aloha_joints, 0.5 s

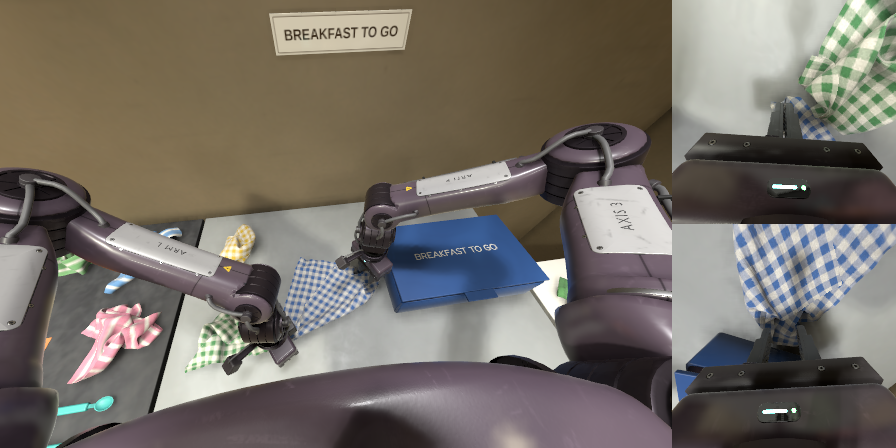R joints 95 35 -120 110 -63 -6 47, 407 -142 57, 1 0 -100, 90 44 0, 36. L joints 92 24 -130 128 -57 -22 -52, 258 107 27, 0 1 -100, 86 50 0, 2. Torso joints 764. Base. Head -8 52. Camera 130 -11 668, 61 -9 -79, -14 -99 0
[1.602, 0.412, -2.268, 2.236, -0.994, -0.376, -0.910, 0.02, 1.651, 0.605, -2.100, 1.916, -1.093, -0.106, 0.816, 0.33, 0.764, 0.000, 0.000, 0.000, -0.139, 0.906]

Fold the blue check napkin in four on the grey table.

[1.602, 0.412, -2.268, 2.236, -0.995, -0.376, -0.909, 0.03, 1.619, 0.504, -2.007, 1.792, -1.162, -0.054, 1.110, 0.33, 0.764, 0.000, 0.000, 0.000, -0.139, 0.905]
